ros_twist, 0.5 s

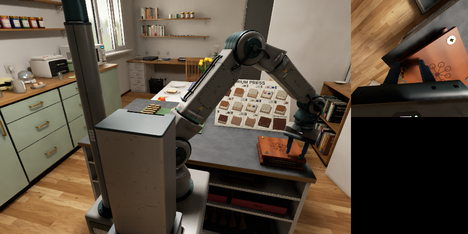R 329 -462 84, 1 0 -100, 50 87 1, 43. Base. Camera -454 -163 560, 88 24 -42, 26 -96 -1

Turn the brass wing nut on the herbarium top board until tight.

twist: {linear: {x: 0.064, y: 0.011, z: 0.000}, angular: {x: 0.00, y: 0.00, z: 0.00}}
gripper: {position: 0.043}
cmd_vel: {linear: {x: 0.000, y: 0.000}, angular: {z: 0.000}}
